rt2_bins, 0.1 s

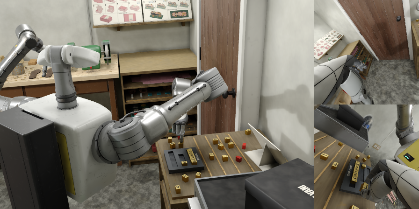R 549 -84 89, -6 -3 -100, -87 -48 7, 7, tips 16 33 134, 17 65 135, 7 48 68, -11 47 60. L 381 558 337, 0 0 -100, -100 0 0, 104, tips 9 10 133, 25 -112 135, 6 -113 135, -11 -113 131. Camera -527 -882 823, 70 60 -39, 64 -77 -5

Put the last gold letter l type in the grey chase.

0 122 123 128 126 129 162 255 128 128 128 128 128 128 128 128 128 128 128 128 128 128 128 128 128 128 0 128 128 128 128 128 128 128 128 128 128 128 128
